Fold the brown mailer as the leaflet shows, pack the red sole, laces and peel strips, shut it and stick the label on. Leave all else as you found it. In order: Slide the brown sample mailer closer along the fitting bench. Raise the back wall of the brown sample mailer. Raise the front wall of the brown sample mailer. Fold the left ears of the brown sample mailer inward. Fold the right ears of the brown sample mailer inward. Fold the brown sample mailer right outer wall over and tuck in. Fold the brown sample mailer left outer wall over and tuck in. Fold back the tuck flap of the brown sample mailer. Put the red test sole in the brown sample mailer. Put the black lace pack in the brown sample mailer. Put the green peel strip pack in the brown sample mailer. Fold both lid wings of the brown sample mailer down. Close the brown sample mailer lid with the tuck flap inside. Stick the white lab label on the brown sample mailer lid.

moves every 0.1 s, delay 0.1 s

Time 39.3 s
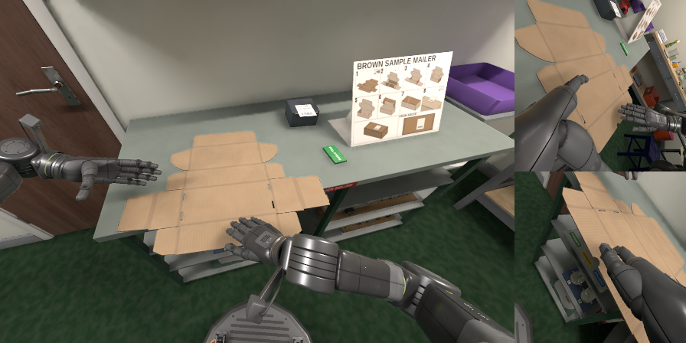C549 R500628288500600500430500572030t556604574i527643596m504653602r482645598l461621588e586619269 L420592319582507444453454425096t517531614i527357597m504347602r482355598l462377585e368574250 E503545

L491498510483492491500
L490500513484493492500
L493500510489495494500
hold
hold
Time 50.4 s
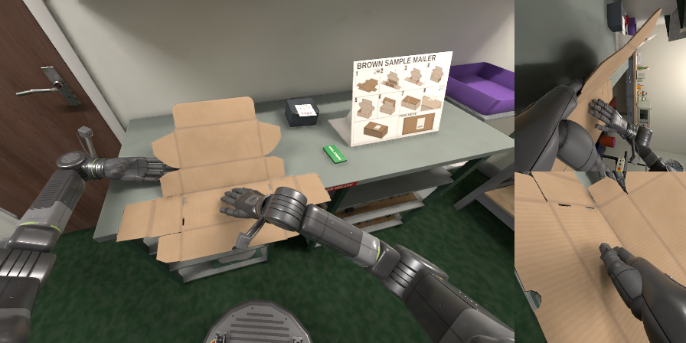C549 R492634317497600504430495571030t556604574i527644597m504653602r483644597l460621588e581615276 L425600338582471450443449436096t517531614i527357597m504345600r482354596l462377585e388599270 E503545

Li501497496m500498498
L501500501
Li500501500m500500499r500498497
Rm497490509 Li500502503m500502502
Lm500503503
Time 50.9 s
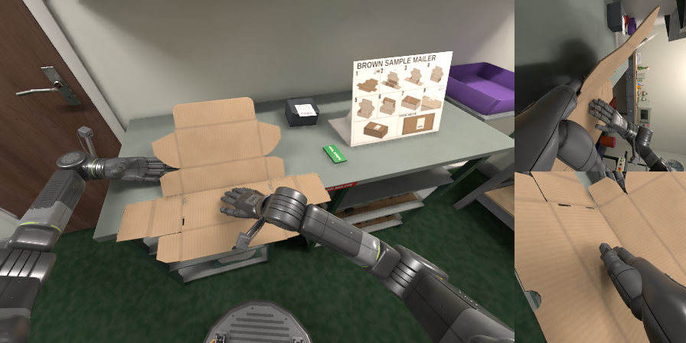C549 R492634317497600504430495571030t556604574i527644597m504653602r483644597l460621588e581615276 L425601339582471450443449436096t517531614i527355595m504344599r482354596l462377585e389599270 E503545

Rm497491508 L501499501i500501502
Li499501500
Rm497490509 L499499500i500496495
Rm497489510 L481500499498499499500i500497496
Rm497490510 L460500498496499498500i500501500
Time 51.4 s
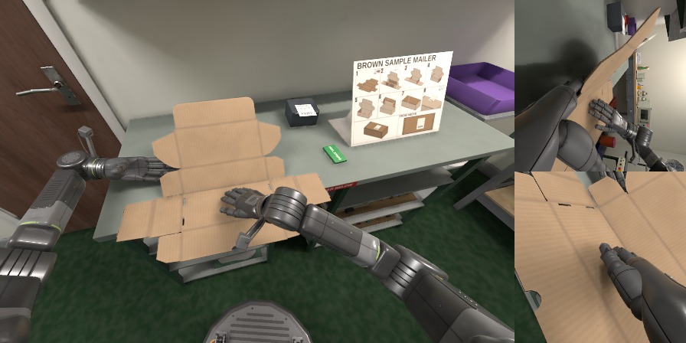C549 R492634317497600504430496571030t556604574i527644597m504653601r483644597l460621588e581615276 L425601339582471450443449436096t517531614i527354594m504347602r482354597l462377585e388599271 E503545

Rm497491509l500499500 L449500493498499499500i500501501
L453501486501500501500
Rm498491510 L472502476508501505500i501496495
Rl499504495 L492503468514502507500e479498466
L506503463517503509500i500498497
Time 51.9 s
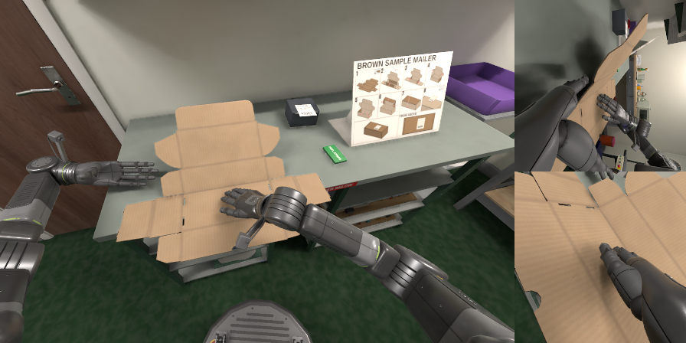C549 R492634317498600504430496571030t556604574i527644597m504654601r483644597l461618591e581615276 L406602332583475450445449434096t517531614i527355595m504347602r482354596l462377585e383594267 E503545

Rm497490511 L510503462518503509500i500501500
L510503462518503510500i500502502
L510503463518503509500i500502503
L510503464518503509500
Rm498489510 L510503467518503509500
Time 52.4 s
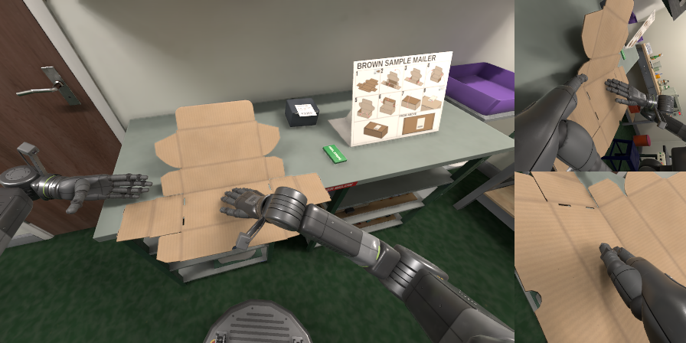C549 R492634317497600504430495571030t556604574i527644597m504654602r483644597l460620588e581615276 L410605313582504443448463423096t517531614i527355595m504347602r482354596l462377585e373591245 E503545

L508503477517505509500i500501500
Rm498490510 L506503488517507509500i500499498e495492489
Rm498490510 L504503499517509509500i500500499
L503503504516509509500
L503503507516510508500i500501501
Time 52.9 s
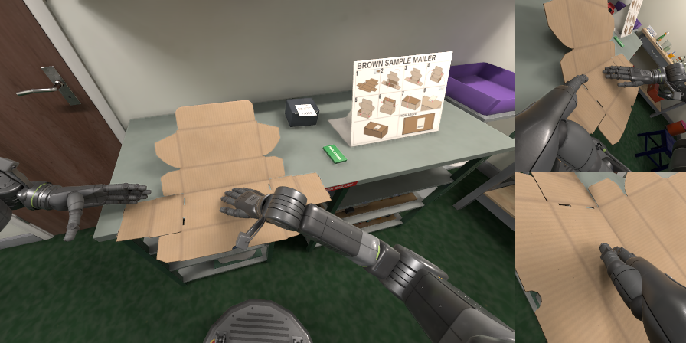C549 R492634317497600504430496571030t556604574i527644597m504654602r483644597l460621588e581615277 L413607305573533440444478420096t517531614i527356596m504347602r482354596l462377585e371587239 E503545

L503503507516510508500
L503503507516510509500
L503503507516509509500
Rl500502497 L503503507516509509500
L503503506515510508500
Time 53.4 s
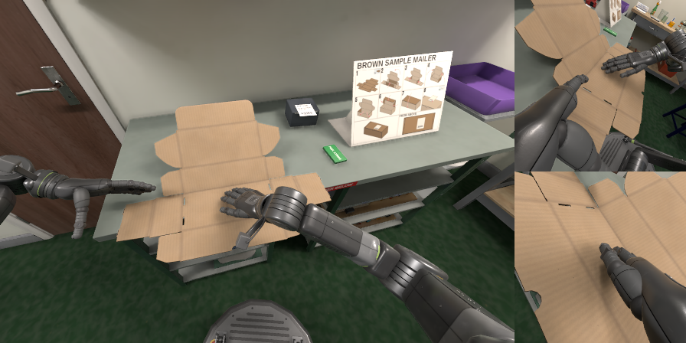C549 R492634317497600504430496571030t556604574i527644597m504654602r483644597l460621588e581615276 L413610308556559442434490426096t517531614i527357596m504347602r482354596l462377585e372587243 E503545

L503503506516510508500
L503503506516510508500
Rm498489511 L503503506516510508500
L503503506516510509500
L503504506516509509500
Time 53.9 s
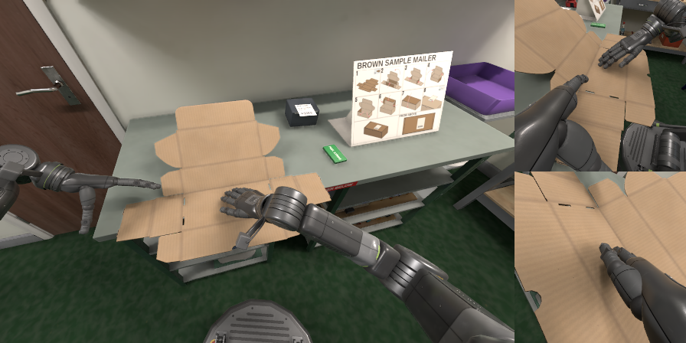C549 R492634317497600504430496571030t556604574i527644597m504654602r483644597l461620588e581615276 L413613311537580452423499437096t517531614i527357596m504347602r482354596l462377585e372587245 E503545

L503504505516509509500
L503504505516510508500
L503504505516510508500
L503504505516510508500
L503504505516509508500
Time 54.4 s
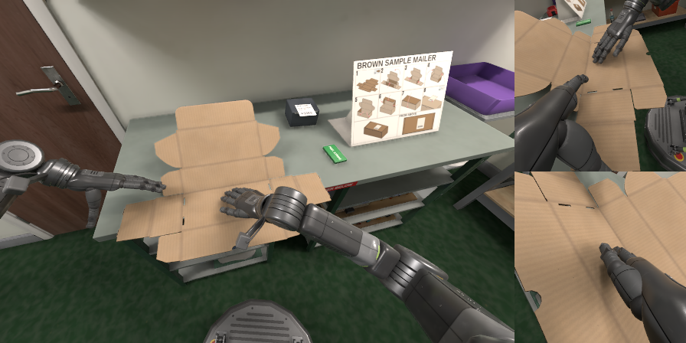C549 R492634317497600504430496571030t556604574i527644597m504654602r483644597l461620588e581615276 L413615314518594472413502450096t517531614i527357596m504347602r482354596l462377585e372588244 E503545

L503505505516510508500
L504506505515510509500
L510509508514511509500
L518512512512512509500
L530518518506513509500
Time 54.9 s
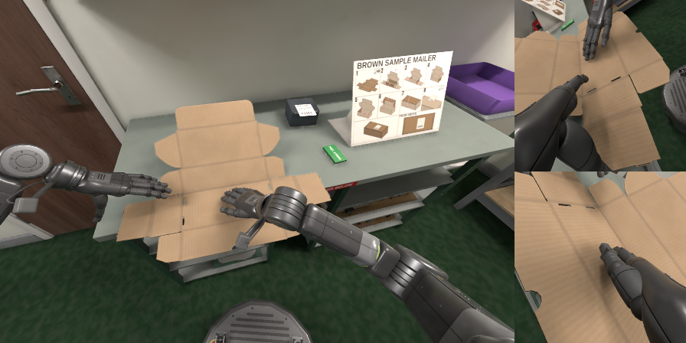C549 R492634317497600504430496571030t556604574i527644597m504654602r483644597l461621588e581615277 L415619318501600495406500467096t517531614i527357596m504347602r482354596l462377585e373589245 E503545

L539522523501513509500
L533523519499510506500
L519522510500505503500
L506521502
L503520500
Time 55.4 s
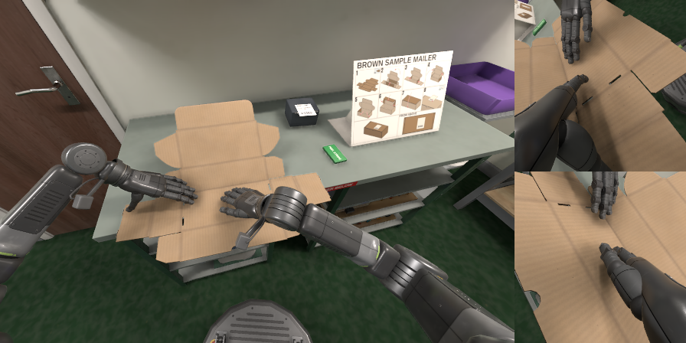C549 R492634317497600504430495571030t556604574i527644597m505653602r483644597l461621588e581615276 L427630325491600499402491482096t517531614i527357596m504346600r482353596l462377585e379596256 E503545

Rm497489511 L502515500m500501502
Lm500505506
Lt503497502i500500501m501505507
R502506501 Lt504497502i499501502m501508510
L500510499i499502503m500509510
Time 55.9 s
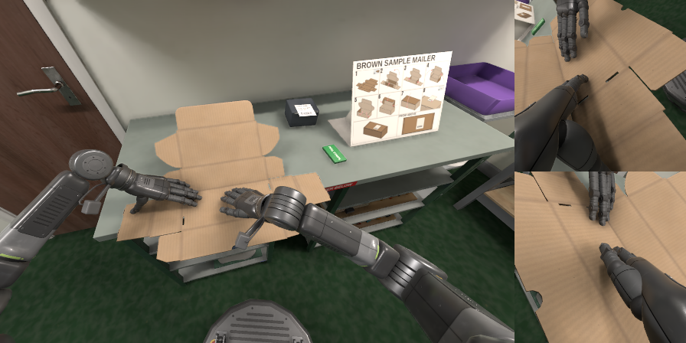C549 R492634317498600504430496571030t556604574i527644597m504654601r483644597l461621588e581615277 L428632326492600500402492481096t518534611i527356596m505342597r482353596l462377585e379597256 E503545

R502502501m499488511 Lt504498502m500511512
R502494501 Li499503503m499511512
R505485492497500498500
R511478474500498501500m499490509
R514478462504497505500m500496504
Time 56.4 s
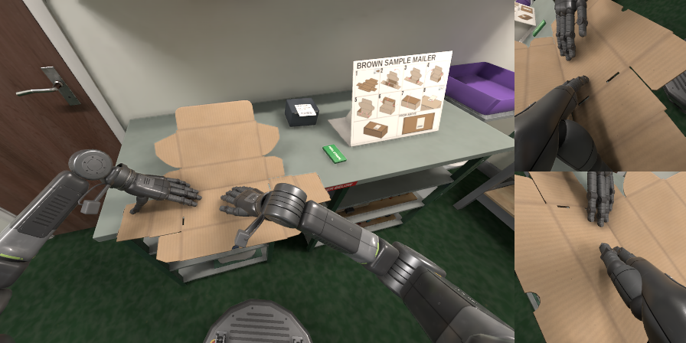C549 R493630315498600502430497571025t556604574i527644597m503644610r483644597l461621588e582614277 L428632326493600500402493482096t520535611i527357598m505344599r482353596l462377585e379597255 E503545

R513486461509498509500m501507494l500499500
R508495468512501512500m501510490
R504502475514503513500m501509491
R502505479514504514500m501505495l499504495
R501507481514504514500
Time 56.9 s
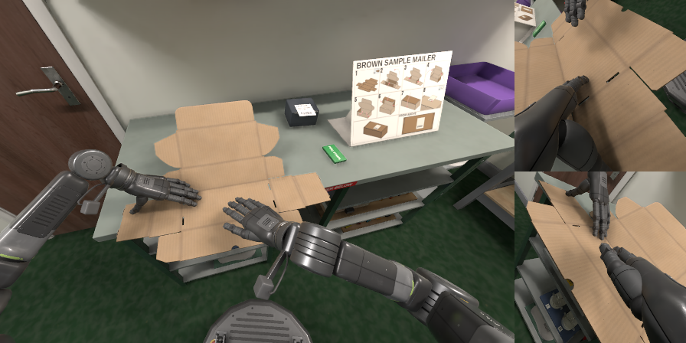C549 R497626300481596520432472568029t556604574i527644597m504652603r483644597l461618591e594620258 L428632326493600501402493482096t519535611i526358598m504344599r482353595l462377585e379597256 E503545

R501507481514504514500
R501507482514505513500
R501507485512504511500
R500504492
hold
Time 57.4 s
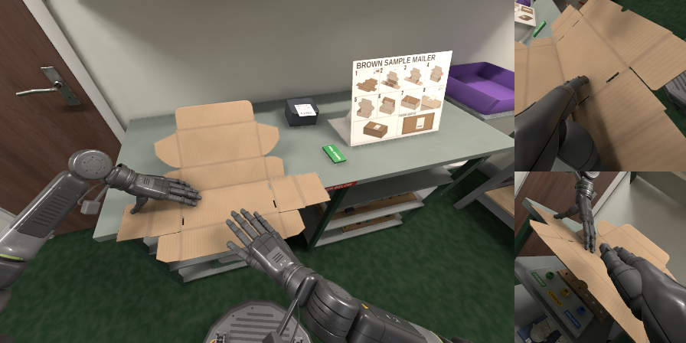C549 R496629292464583542446444563030t556604574i527644597m505653602r483644597l461621588e600623233 L428632326493600501402493482096t519535611i526358598m504344599r482353595l462377585e379597256 E503545

R500500502
R500500502500500500500
hold
Rl500499500
Rt511494503i499498502m500499501
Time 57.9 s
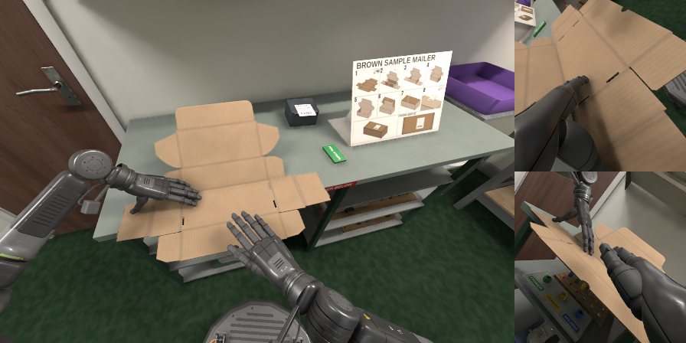C549 R496629292464583543446444563030t556604574i527644597m505653602r483644597l461620589e600623233 L428632326493600501402493482096t519535611i526358598m504344599r482353595l462377585e379597256 E503545

Rt528467515i497494505m500497501r501499502l501500500
Rt525433532i496492507m500487506r502496503l502503497
Rt494405538i495491507m499482505r504489506l505505495
Rt449397524i497492506m499483503r504488505l507505495
Rt435423506l506505494
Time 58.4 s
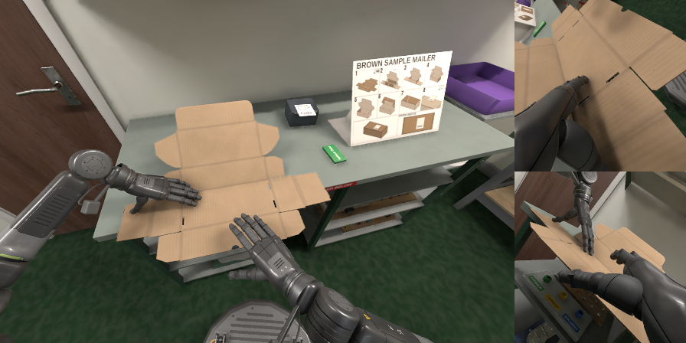C549 R496629292464583543446444563096t565510616i522633605m504635609r486634604l466622587e600623233 L428632326493600501402493482096t519535611i526358598m504344599r482353595l462377585e379597256 E503545

Rt450455491m500496499
Rt477480489i500499500
Rt492492493m500499500
Rt496497496e502498504
Rt499499499e507494514
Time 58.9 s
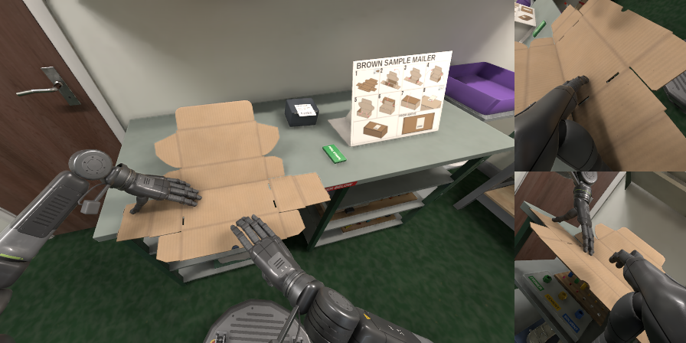C549 R496629292464583543446444563096t515464607i521630607m504630608r487631604l469625583e600623233 L428632326493600501402493482096t519535611i526358598m504344599r482353595l462377585e379597256 E503545

Re511489526
Re512487533
Re511485536
Re510484536
Re507483536
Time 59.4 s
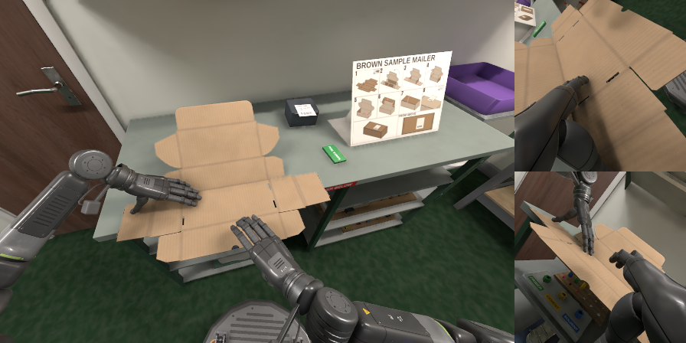C549 R496629292464583543446444563096t515464607i521630607m504630608r487631604l469625583e605617248 L428632326493600501402493482096t519535611i526358598m504344599r482353595l462377585e379597256 E503545

Re505482536
Re503481536
Re501480535
Re499479536
Re497477536
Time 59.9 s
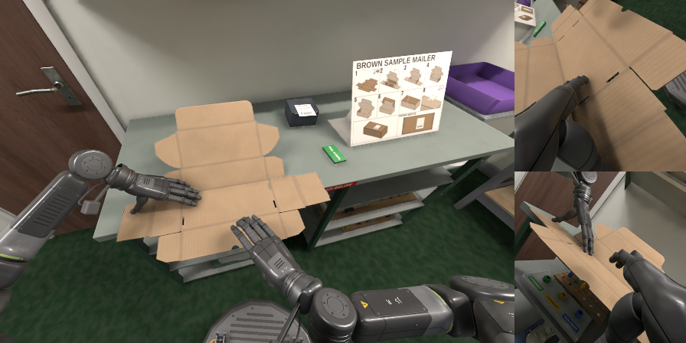C549 R496629291464583543446444563096t515464607i521630607m504630608r487631604l469625583e606608265 L428632326493600501402493482096t519535611i526358598m504344599r482353595l462377585e379597256 E503545

Re495476536
Rt500501501i500498501m500499501r500498501l500499501e492476534
R496497501503501503500t500507506i500493506m500493506r500493506l502495506e490488523
R492492500509502507500t500512510i500488510m500488510r500488510l502491510e489505506
R488488499513503510500i500489509m500488509r500489509l502492509e488518493
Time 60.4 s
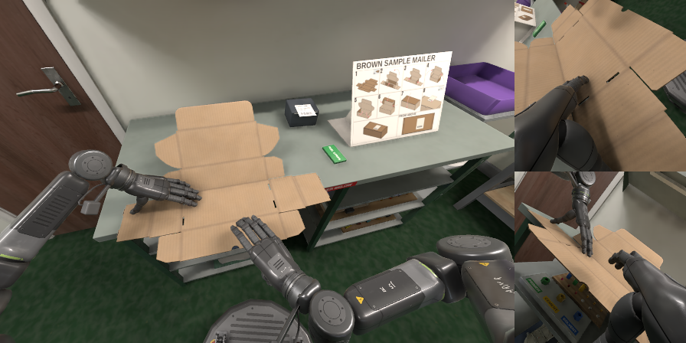C549 R495627292461579548450438561096t515469612i521624612m504624613r487625609l471621588e602601277 L428632326493600501402493482096t519535611i526358598m504344599r482353595l462377585e379597255 E503545

R488487499515504511500t500509506i500488509m500488509r500488509l501491508e488521489
R488487499516504511500t500506503i500487508m500488508r500488508l501490508e485521490
R488489498516505510500i500489507m500489507r500489507l500489508e483521491
R487492498516505507500t500504502m500494503r500494503l500495504e479521493
R487494497517506505500t500505502m500497501r500496501l500496503e477520493
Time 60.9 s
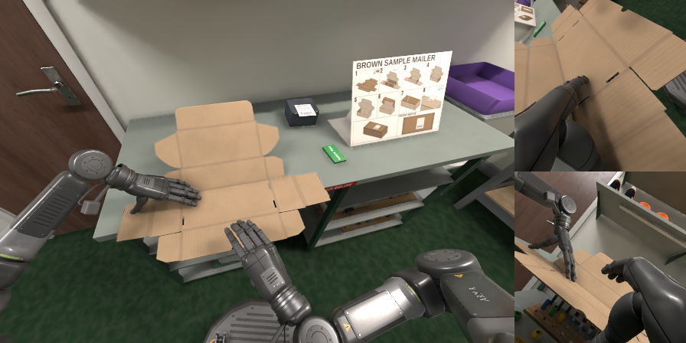C549 R488620291454554571467416543096t515481619i521606624m504607625r487608621l472607601e595611273 L428632326493600501402493482096t519535611i526358598m504344599r482353595l462377585e379597256 E503545

R487498497518507502500t500507504e475520494
R488500496518507500500t500501500i500498501m500497501e474518493
R488502496517508498500t500497498i500502499m500499500e475516494
R489504496517508497500t500503501
R489506496517508496500t500511504i500497501m500498500
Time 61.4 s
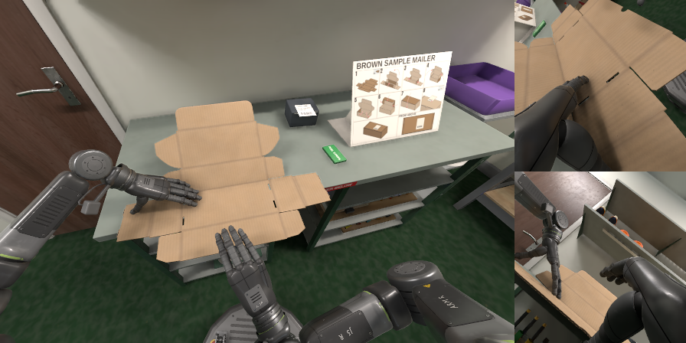C549 R483620289465530589469407520096t515484621i521605624m504606625r487607621l472605602e583620270 L428632326493600501402493482096t519535611i526358598m504344599r482353595l462377585e379597256 E503545

R489507496516508495500t500520506i500492503m500496501
R489507496516509494500t501525504i499487503m500493501
R490507496516509494500t500495499i500504499m500503500
R491503505510506496500
R493498518502503498500e491498509
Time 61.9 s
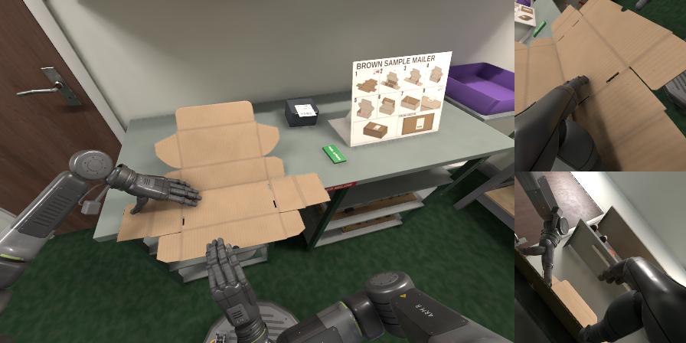C549 R478622289478511597463407502096t515491624i521604625m504606626r487607621l472605602e572625266 L428632326493600501402493482096t519535611i526358598m504344599r482353595l462377585e379597256 E503545

R494493528497501499500
R494492530495500499500
R495490525490499498500
R497489518485499497500
R499487513481500496500
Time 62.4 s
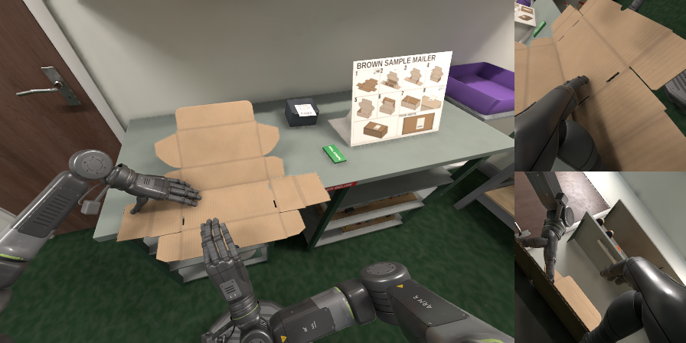C549 R476619299479524595460409514096t515486622i521604625m504607626r487607621l472604602e572622271 L428632326493600501402493482096t519535611i526358598m504344599r482353595l462377585e379597256 E503545

R499487513480500495500e500496506
R499488513479500496500e498495508
R498489513479499497500t499505502
R498492513479498499500
R499494514480498500500t499508503
